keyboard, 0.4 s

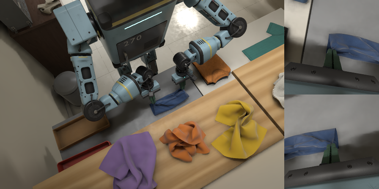R 9 978 350, 21 89 -40, -88 0 -47, 2. L 189 982 439, 14 95 -29, -89 -1 -46, 2. Base. Camera 1045, -5 93 37, 100 6 0

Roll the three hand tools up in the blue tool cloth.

R> a2 f2 w3 k1 l1 L> a2 f2 w3
